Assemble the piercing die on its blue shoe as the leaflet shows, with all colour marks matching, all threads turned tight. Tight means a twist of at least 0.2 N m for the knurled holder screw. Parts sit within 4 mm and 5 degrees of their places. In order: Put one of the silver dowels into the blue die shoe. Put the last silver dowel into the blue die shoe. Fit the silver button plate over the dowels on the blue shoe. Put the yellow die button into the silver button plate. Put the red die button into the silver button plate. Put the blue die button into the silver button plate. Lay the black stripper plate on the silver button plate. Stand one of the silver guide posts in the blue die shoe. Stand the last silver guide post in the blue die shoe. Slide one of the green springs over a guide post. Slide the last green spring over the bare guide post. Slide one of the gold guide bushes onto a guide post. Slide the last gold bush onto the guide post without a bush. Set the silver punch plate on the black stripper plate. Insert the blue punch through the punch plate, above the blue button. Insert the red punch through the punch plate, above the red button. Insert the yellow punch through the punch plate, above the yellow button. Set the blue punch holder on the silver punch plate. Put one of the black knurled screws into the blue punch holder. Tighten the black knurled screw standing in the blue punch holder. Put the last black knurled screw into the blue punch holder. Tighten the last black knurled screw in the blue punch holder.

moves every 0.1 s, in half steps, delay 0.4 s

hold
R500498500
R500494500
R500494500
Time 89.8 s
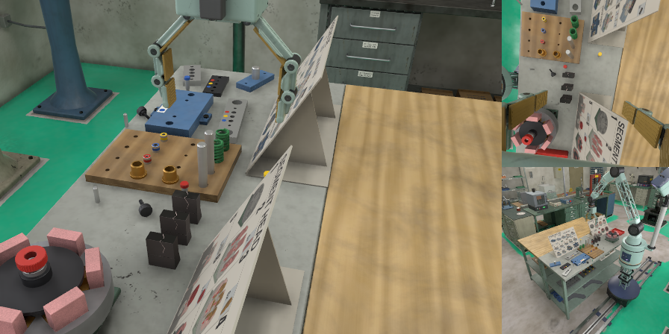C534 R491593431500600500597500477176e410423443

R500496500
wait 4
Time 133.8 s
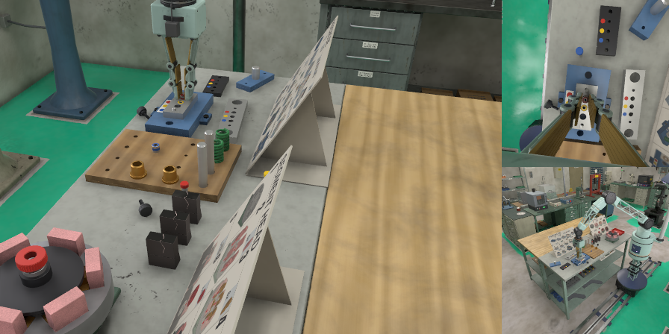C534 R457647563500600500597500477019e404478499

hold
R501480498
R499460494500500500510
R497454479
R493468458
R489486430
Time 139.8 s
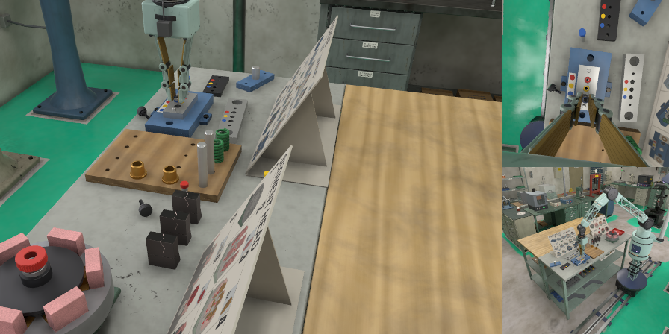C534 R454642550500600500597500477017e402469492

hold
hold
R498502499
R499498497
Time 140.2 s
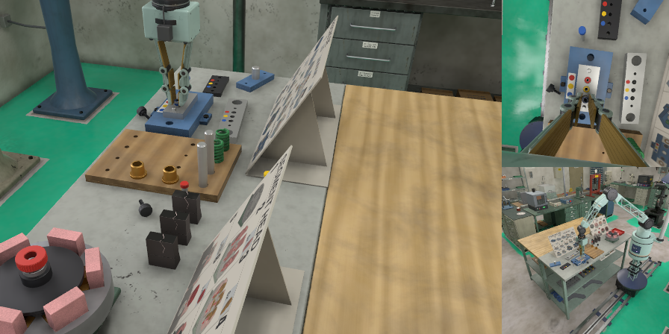C534 R454644550500600500597500477017e403470493

R499502497
R500506500
R500508500
hold
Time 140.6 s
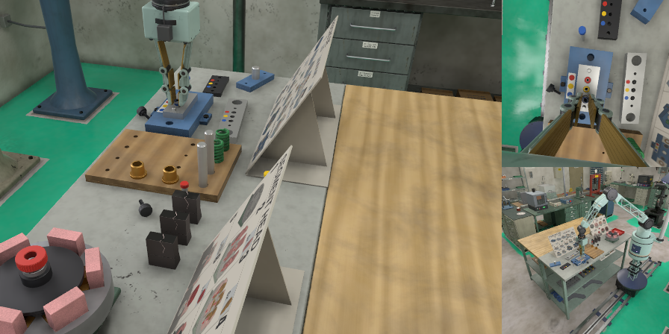C534 R454644550500600500597500477017e403470493

hold
hold
hold
R500504500
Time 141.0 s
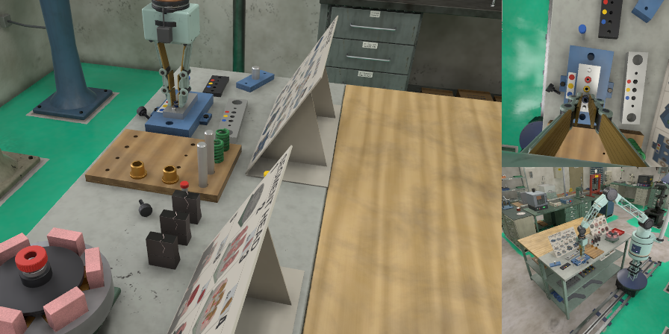C534 R454646550500600500597500477017e403470493

R500508500500500500510
R500508500500500500509
hold
hold
hold
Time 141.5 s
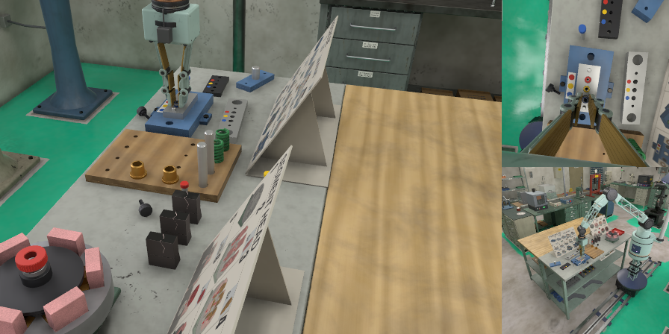C534 R454646550500600500597500477017e403471493

hold
hold
hold
R501480503
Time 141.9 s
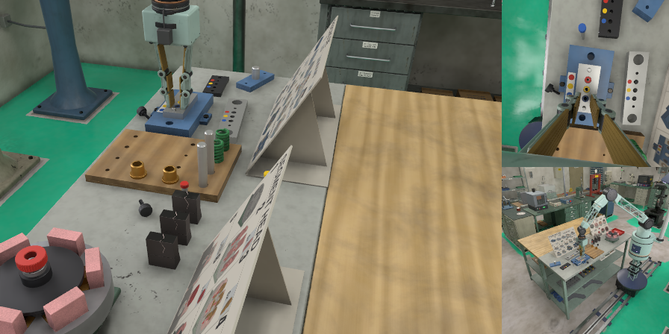C534 R454647550500600500597500477026e404471494

R503460507500500500540
R510452522500500500540
R519464545500498500540
R528482572499498502529
R536496590499498502500
R541504601500496500500
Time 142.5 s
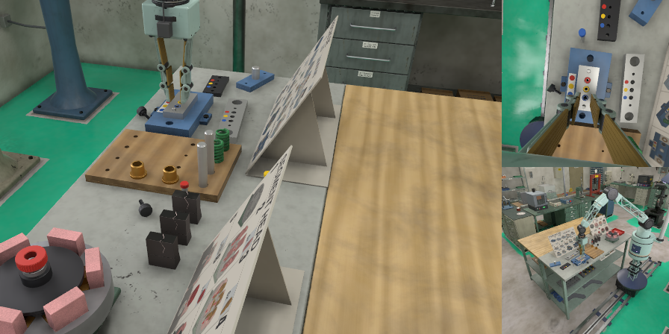C534 R454641551500600500597500477032e402469493

R540506603
R540504603
R541506601504498498500
R541506601504496498500
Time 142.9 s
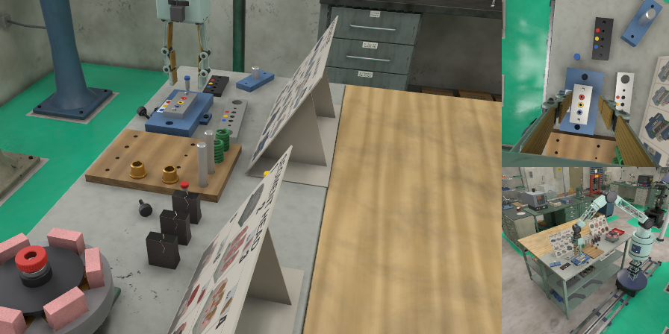C534 R461637567499600499598501479068e403474497

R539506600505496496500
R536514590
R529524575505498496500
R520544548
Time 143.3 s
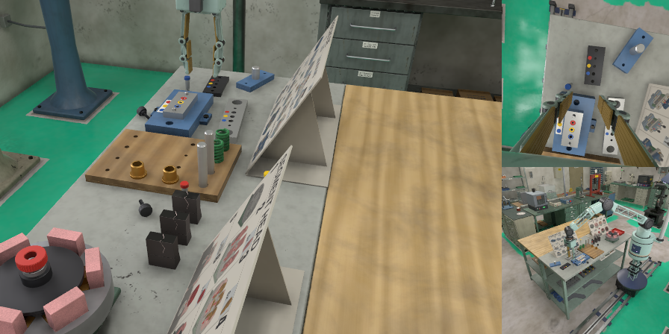C534 R469638587498600498598501481068e406492508

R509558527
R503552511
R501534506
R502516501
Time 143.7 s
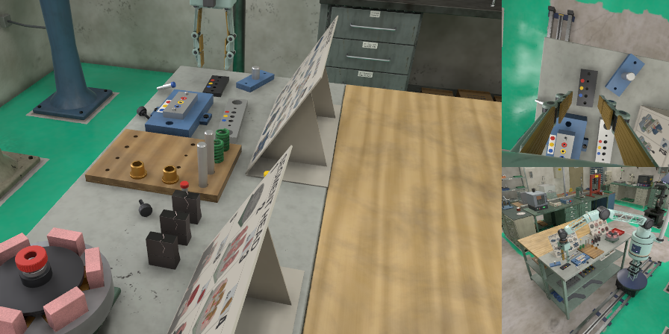C534 R476641604499600498599501483068e409514517

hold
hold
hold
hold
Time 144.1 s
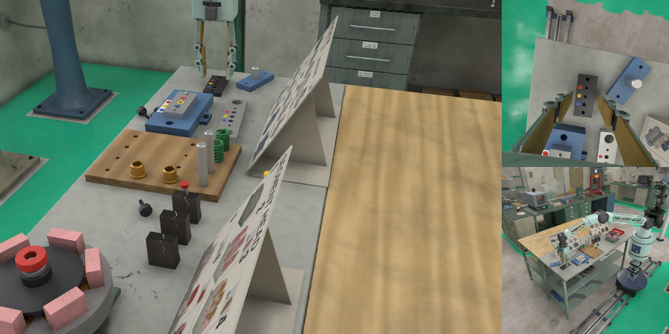C534 R477650607500600499599500483068e410524519

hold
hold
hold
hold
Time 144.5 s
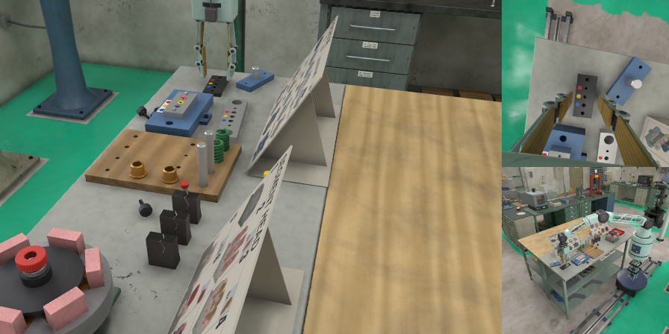C534 R477650607500600500599500483068e410523519

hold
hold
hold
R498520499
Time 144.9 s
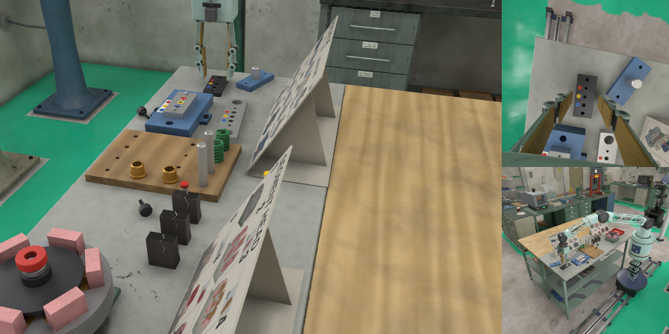C534 R477650607500600500599500483068e410522519

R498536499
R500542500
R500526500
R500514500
